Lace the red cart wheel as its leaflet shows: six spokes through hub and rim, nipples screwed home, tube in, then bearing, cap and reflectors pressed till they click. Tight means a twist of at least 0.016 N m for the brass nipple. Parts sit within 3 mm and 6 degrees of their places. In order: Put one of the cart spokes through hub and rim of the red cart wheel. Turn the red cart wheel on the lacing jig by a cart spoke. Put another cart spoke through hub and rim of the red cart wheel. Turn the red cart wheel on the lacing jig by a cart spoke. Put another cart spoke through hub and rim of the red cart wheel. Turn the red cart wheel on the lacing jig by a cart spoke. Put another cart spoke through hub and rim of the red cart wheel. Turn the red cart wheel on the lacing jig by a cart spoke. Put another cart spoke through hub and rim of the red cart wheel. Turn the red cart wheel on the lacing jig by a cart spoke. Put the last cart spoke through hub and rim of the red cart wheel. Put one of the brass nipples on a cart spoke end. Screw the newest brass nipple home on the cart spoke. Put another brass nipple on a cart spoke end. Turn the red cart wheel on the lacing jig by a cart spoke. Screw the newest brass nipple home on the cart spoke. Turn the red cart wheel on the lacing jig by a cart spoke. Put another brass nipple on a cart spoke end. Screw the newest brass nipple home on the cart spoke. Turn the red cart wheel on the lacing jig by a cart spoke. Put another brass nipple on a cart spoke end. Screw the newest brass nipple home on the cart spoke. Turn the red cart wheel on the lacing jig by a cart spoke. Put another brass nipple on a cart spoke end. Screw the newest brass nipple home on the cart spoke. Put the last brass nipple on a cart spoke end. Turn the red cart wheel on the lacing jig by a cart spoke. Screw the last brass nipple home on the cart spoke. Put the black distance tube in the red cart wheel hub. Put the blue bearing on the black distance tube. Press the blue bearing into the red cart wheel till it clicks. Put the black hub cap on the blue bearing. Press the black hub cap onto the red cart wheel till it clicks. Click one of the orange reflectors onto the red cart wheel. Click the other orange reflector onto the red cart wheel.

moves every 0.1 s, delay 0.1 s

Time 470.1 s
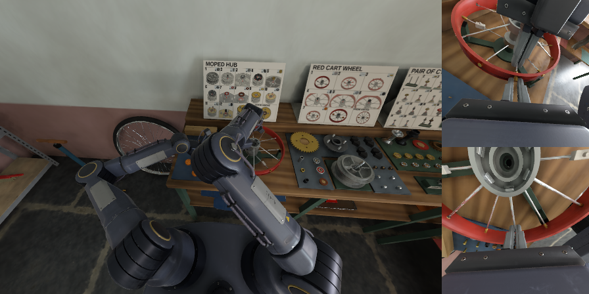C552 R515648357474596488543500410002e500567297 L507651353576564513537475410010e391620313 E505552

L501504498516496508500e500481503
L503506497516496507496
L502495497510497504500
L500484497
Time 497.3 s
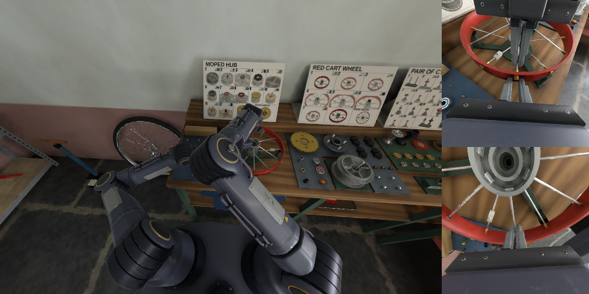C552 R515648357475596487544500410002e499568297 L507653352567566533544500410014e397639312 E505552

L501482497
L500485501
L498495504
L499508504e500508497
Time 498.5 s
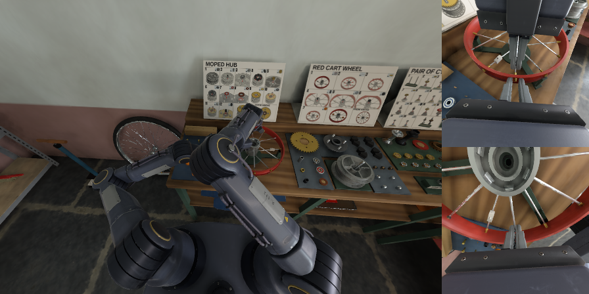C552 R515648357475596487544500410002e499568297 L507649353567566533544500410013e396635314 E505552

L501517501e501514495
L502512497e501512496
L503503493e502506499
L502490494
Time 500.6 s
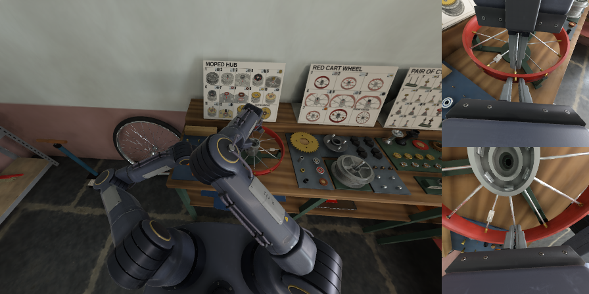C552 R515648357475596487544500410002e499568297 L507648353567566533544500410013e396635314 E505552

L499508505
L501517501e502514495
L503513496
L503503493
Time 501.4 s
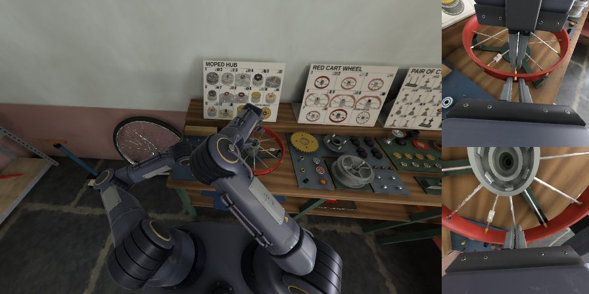C552 R515648357475596487544500410002e499568297 L507649352567566533544500410013e396635314 E505552

L499508504e499509496
L501517501e500516494
R499499499 L502515496
L504505494
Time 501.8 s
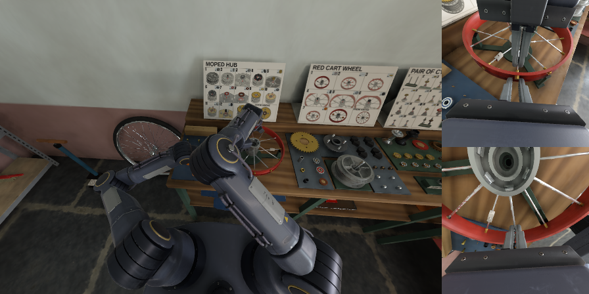C552 R515648357475596487544500410002e499568297 L507653353568566533544500410013e397639312 E505552

L503490494
L500481498
L500483502
L500490504
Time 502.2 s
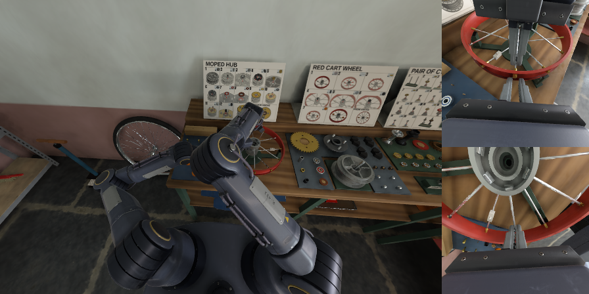C552 R515648357475596488544500410002e499568297 L507649353567566533544500410013e397635314 E505552

L499507504
L501516501e500514494
L502510498498501499500e503511497
L503499497496501498500
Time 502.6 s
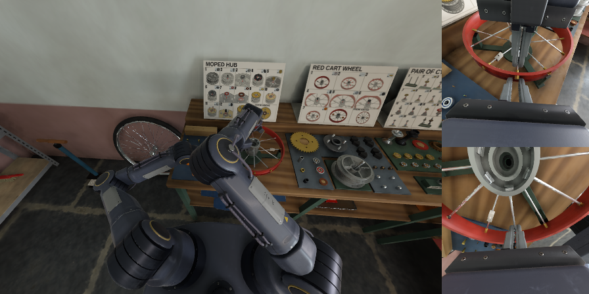C552 R515648357475596487544500410002e499568297 L507652353568566531543497410013e397638312 E505552

L501494496497501499500
hold
L501499499
L501500499500500500497
L501500499500500500506
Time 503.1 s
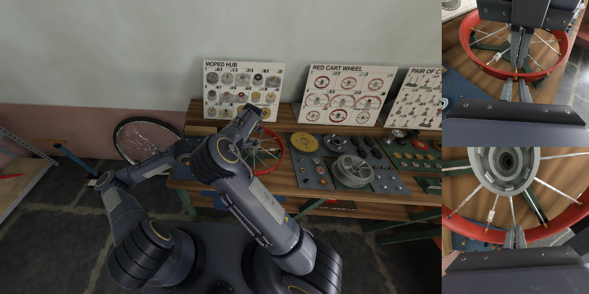C552 R515648357475596487544500410002e499568297 L507651353569566529543495410013e397638313 E505552

hold
L501499499500500500506
hold
L501499498500500500506
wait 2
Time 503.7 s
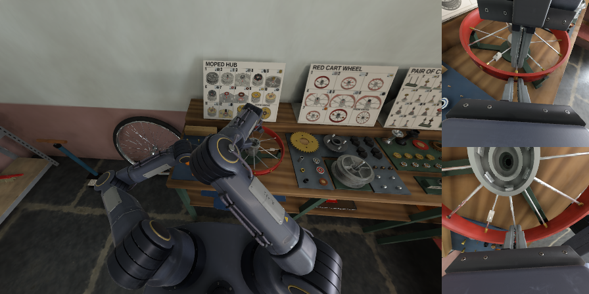C552 R515648357475596487544499410002e499568297 L507651353569566530543495410009e397638313 E505552

L501499499501500500500
L500499499507499503500
L500499499514497507500
L500499499517495509500e504497507
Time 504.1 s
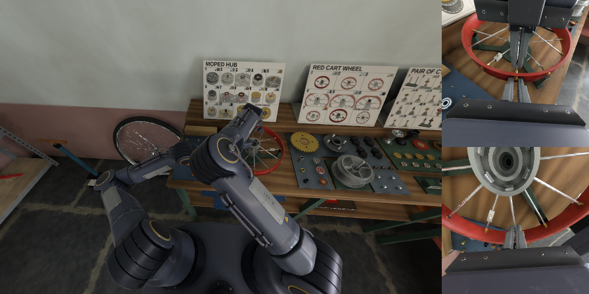C552 R515648357475596487544499410002e499568297 L507651353565566538545507411009e397636314 E505552

L500499500517495508500
L500499500517496508500
L500499500516496508500
L501499499510498505500
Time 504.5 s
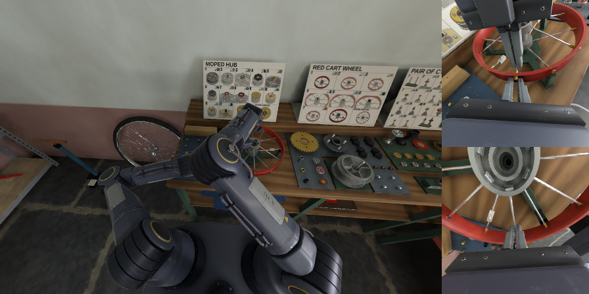C552 R515648357475596487544499410002e499568297 L507651353553561560549536421009e400636317 E505552

L501499499504499502500
hold
hold
L501499499500501500515
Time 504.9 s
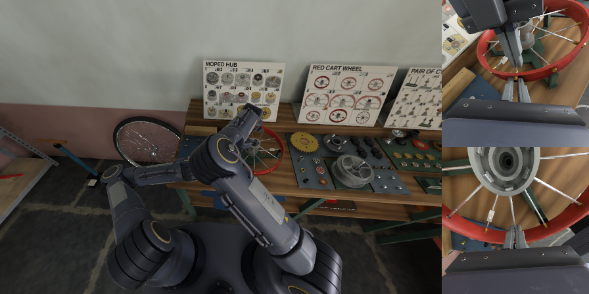C552 R515648357475596487544500410002e499568297 L507651353552560561549537421009e401636318 E505552

L501499499500501500509
hold
hold
hold
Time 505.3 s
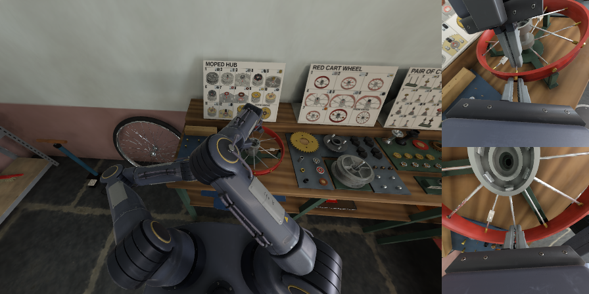C552 R515648357475596487544500410002e499568297 L507651353552560560548537421022e401636318 E505552

hold
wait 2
R499500498499501500500 L499499498500499500500
R500500498493502497500 L489497496497498498500
R500500498486504494500 L480493495493495495500
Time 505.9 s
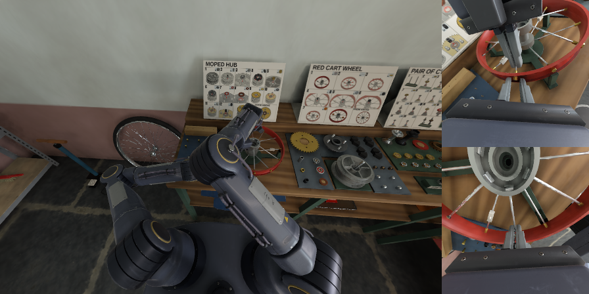C552 R515648357476596486543498410002e499569298 L506651353552560560549536421018e399635316 E505552

R500500498482505492500 L480490502485490489500e485503484
R500499497483504493500 L484488510477486484500e492507488
R500499498490502496500 L486487514474484482500e496506492
R500500498497501499515 L487486513473483482500e498505495
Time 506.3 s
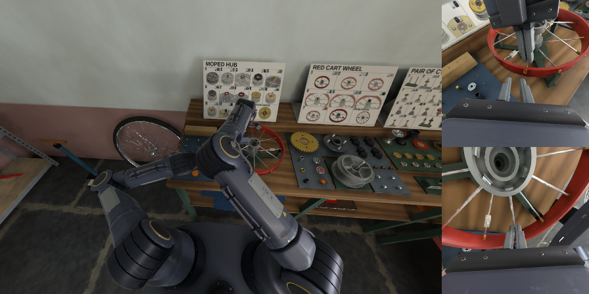C552 R516648357485592465536472411002e502576305 L498647355555565552566505425018e394637310 E505552

R500500498500500500514 L487486513473483482500e500506497
L487485514474483482500e500507497
L486486514474483482500e502506498
R501496501500501501500 L487487514473483482500e502505499
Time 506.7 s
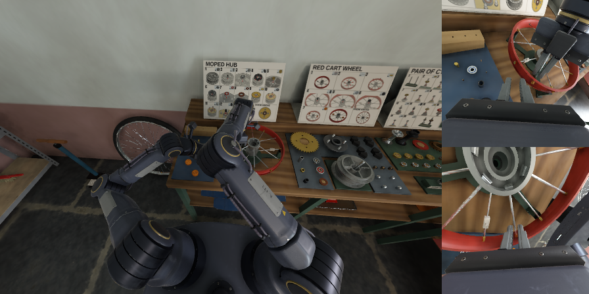C552 R515648356486592464536470411016e502576305 L492641361561568540577459452018e394640309 E505552

R504482508501503501500 L487489515473482483500e502503500
R507468516502507500500e519483506 L488490515472482485500e503501502
R507470523505516500500e521482505 L488493515471482487500e503499504
R506482526508525499500 L488497516471482489500e503498505
